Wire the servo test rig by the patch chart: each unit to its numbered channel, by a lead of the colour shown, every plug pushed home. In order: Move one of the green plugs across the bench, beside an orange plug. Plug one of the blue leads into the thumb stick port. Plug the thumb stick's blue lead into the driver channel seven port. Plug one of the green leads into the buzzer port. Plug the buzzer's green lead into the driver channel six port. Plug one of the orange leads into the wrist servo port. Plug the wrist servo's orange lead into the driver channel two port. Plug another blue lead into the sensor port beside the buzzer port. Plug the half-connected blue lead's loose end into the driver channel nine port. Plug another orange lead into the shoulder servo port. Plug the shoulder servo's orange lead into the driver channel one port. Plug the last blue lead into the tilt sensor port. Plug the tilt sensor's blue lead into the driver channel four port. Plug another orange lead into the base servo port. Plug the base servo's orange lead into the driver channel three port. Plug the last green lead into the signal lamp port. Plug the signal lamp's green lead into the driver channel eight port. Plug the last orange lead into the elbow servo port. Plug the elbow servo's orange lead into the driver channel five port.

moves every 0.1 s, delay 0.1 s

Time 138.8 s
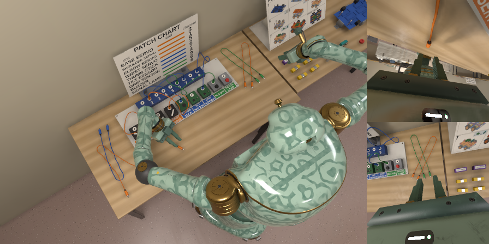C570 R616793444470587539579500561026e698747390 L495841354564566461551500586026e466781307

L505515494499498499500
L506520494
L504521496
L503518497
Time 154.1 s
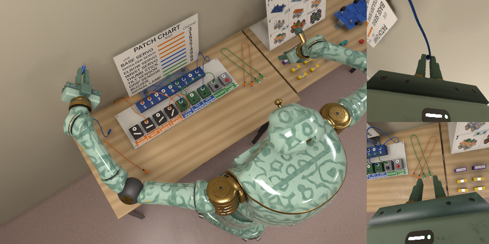C570 R616793444470587539579500561026e698747390 L416717381491516598423436503011e454759285

L531509458488505511500
L535509456482506513500
L535502460483506513500
L533495465488506511500
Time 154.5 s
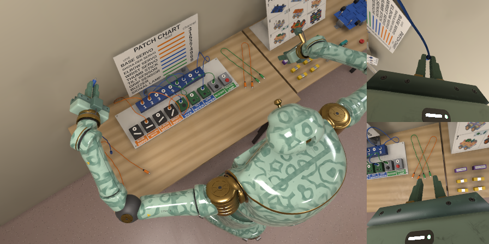C570 R616793443470587539579500561026e698747390 L429720364492532594436425520011e455754266

L527493471492505509500
L521494478495504506500
L512497488497503503500
hold
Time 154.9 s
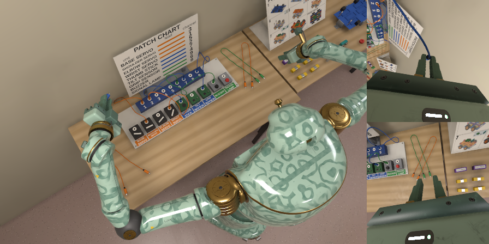C570 R616793444470587539579500561026e698747390 L439717353493540591447421531011e456750258

hold
hold
hold
hold
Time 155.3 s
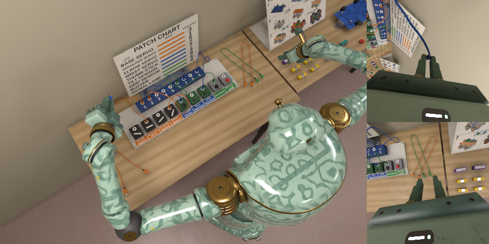C570 R616793444470587539579500561026e698747390 L440717353494541591448421532011e456750258

hold
hold
hold
hold
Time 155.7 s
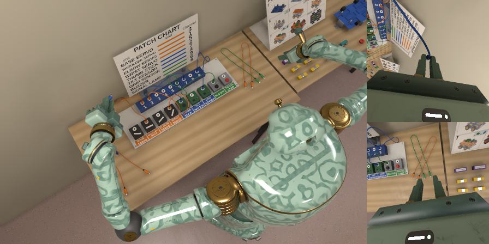C570 R616793444470587539579500561026e698747390 L440717353494541591448421532011e456750258

hold
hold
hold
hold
